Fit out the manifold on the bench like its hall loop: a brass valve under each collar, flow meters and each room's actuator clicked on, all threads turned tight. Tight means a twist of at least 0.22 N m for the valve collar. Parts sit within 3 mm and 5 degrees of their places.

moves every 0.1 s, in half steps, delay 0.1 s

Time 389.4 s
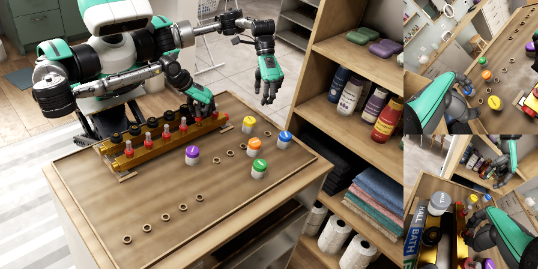C541 R511690490500600500599500514016t515531624i523560625m507563626r490542559l479540554e410653449 L562675497500600500470500595048t515484624i524422625m506422625r490460566l479461559e542657599

R500514500t499506498
R498516500t499505499i500501500
R498522498
Rt498508498i500499500
Rt497514496i499497499m500492497
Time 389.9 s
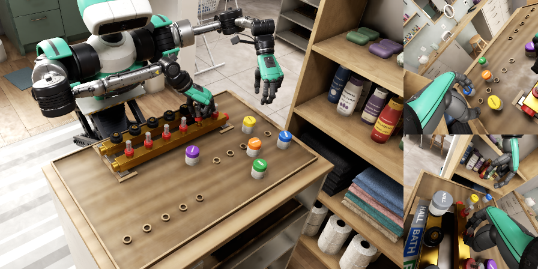C541 R511691490501600500599499515016t517530624i523560625m506562625r490542557l478541552e410652449 L562675498500600500470500595048t515484624i524422625m506422625r490460566l479461559e542657599

R499518496t497519493i499494498m500489496r499501499
Rt497520493i499494498m500488496
Rt497520493m500487495l500500499
R501514494t497520493m500485494
R502508490t496520493r500500499
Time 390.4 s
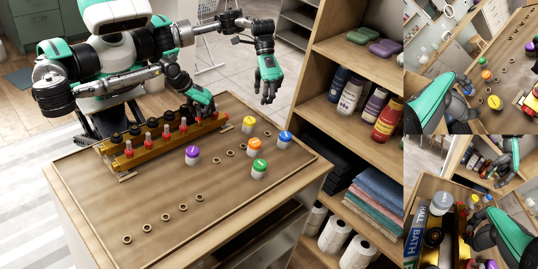C541 R511692491501600500599499515012t518533624i523557624m506563625r490543557l478541552e410653449 L562675498500600500470500595048t515484624i524422625m506422625r490460566l479461559e542657599

R502506490t496518494i500498499m499486495
R503508495t495516495i500499500m499487495
R502508500t495513496i500501500m499488495
R500510502t495510497i500502501m500489496
R498508502t495508498i500503501m500490497
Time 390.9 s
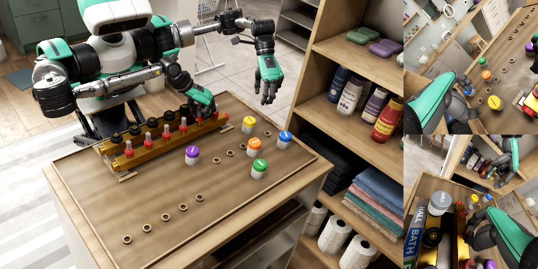C541 R511691490500600500599500514012t517533624i523557624m506564626r490543556l478541551e410653449 L562675498500600500470500595048t515484624i524422625m506422625r490460566l479461559e542657599

R496508501t496506498i500502500m500491497
R496508499t497505498i500501500m500492497
R495508497t499504499i500501500m500493497r500500501l501500501
Rt500506498m500492497r500499502l501500502
R495508495t500511497i500498500m499490497
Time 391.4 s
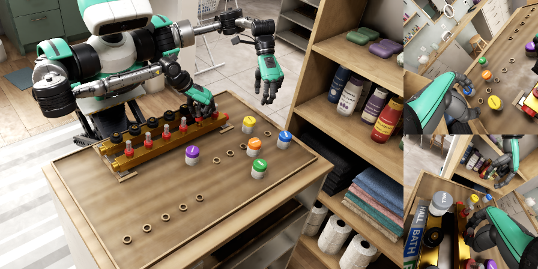C541 R511691491500600500599500515016t514531624i523560624m507564626r490543556l478541551e410653449 L563675498500600500470500595048t515484624i524422625m506422625r490460566l479461559e542657599

R497508493t501518494i499494498m499487495
R499508494t501523492i499492497m499485494r500501499l500500499
Rt501521493i499494498
R501510496t500519493i500497499r500501498
R502510498t499517494m499485494
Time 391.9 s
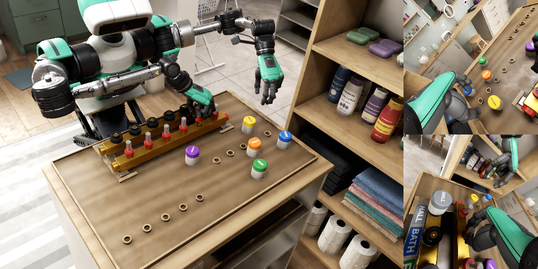C541 R511691490501600500599499515012t516533624i523557623m507564626r490543557l478541552e410653449 L562675498500600500470500595048t515484624i524422625m506422625r490460566l479461559e542657599

R500510500t498515495i500499499m499486494
R498512502t497512496i499500500m499487495
R498516500t497511496i500501500m499488495
R498520498t497510497i500501501
Rt497511496
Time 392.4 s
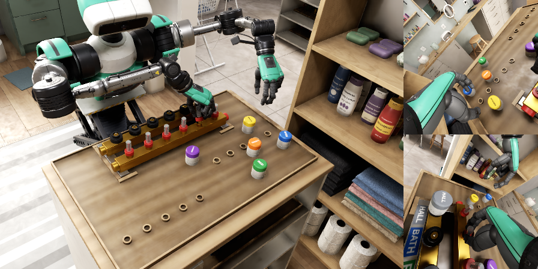C541 R511692490501600500599499515013t517533624i523557623m506564626r490543556l478541551e410653449 L562675498500600500470500595048t515484624i524422625m506422625r490460566l479461559e542657599

Rt498517494i500498499m500485494
Rt498519493i499496498m500484493
Rt498520493m500483493
Rt498522491i499496498m499482492
R502512492t498524491i499495499m499481492
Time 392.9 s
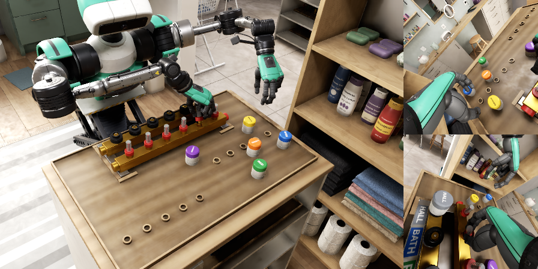C541 R511692491501600500599499515012t517533623i523557623m506564625r490543556l478541551e410653449 L562675498500600500470500595048t515484624i524422625m506422625r490460566l479461559e542657599

R502508490t498523491
R504508493
R505510497t497520493i499497499m499483493
R502510500t496515495i500500499m499486494l500501499
R500510502t495511496i500502500m499488495
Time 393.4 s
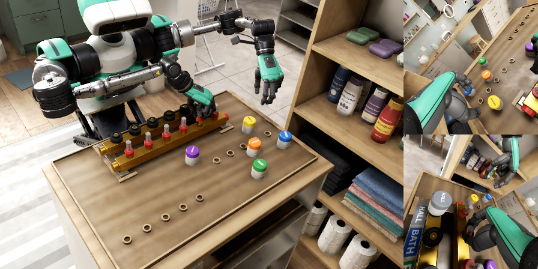C541 R511691490500600500599500515012t517533624i523556624m507564626r490543556l478541551e411653449 L562675498500600500470500595048t515484624i524422625m506422625r490460566l479461559e542657599

R497510503t495508498i501504501m499490496
R495508503t497507498i500502500
R492508498t498512497i500498500m499488496
R491508494t499515495i499496499m499488495
R493508492t499518494i499495499m500486494
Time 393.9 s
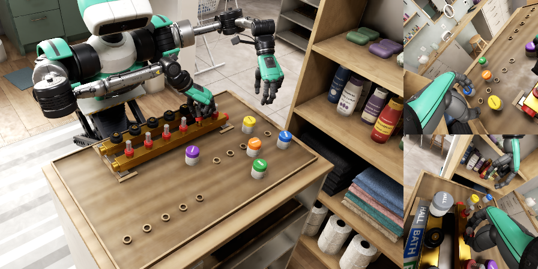C541 R511692491500600500599500515015t515531624i523558624m506564625r490543556l478542550e410653449 L563675498500600500470500595048t515484624i524422625m506422625r490460566l479461559e542657599

R496508491t499515495i500498499
R498510491t499513496i500499500m500486495
R500510490
R504510493t499512496i499500500
Rt498511497i500501500m499487495
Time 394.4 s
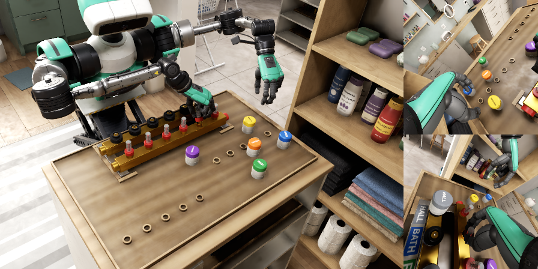C541 R511691490501600500599499515013t515533624i523556624m507565626r490543556l478542550e410653449 L562675498500600500470500595048t515484624i524422625m506422625r490460566l479461559e542657599

R502512498t498510497
R498512500t497509497i500501500m499488495
R498516500e500492502
R498518498t497510497m499487495
R499518496t497515496i500498500m500485494
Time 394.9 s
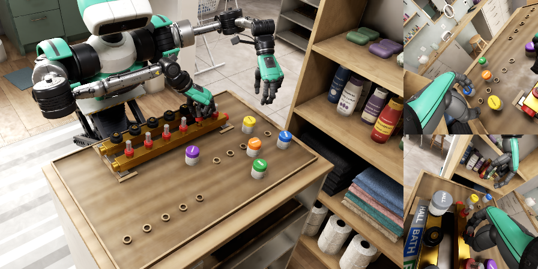C541 R511692490500600500599499515013t516533624i523557623m506564626r490543556l478542550e410653449 L562675498500600500470500595048t515484624i524422625m506422625r490460566l479461559e542657599

Rt498520492i499495498m500483492
Rt498521492m499482492
Rt497519493i499497499m499484493
Rt497517494
R499512494t496518494
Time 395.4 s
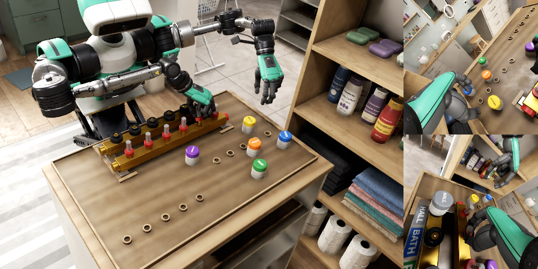C541 R511692491501600500599499515012t517533623i523557623m505564625r490543556l478542550e410653449 L562675498500600500470500595048t515484624i524422625m506422625r490460566l479461559e542657599

R499502494t496517494i500497499
R499496496t496516495i500498500m499485494
R499492496t497514495i500499500m499486494
R498492500t497510497i500503501m499488495
Rt498504499i501506501m500492497
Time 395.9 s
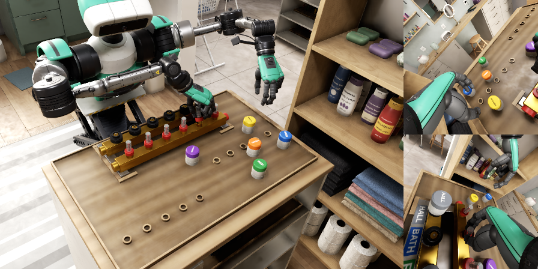C541 R511691490500600500599500514012t515532624i523555624m506564626r490543556l478542550e410652449 L563676497500600500470500595048t515484624i524422625m506422625r490460566l479461559e542657599

R500500502t500502499m500493498r500500501l501499501
Rt500503499r500499502l501499502
Rt500506499i499500500r500499503l501499503
Rt500510497i499498499m499493497r500500501l500500501
Rt500512497i499497499m499492497r500501499
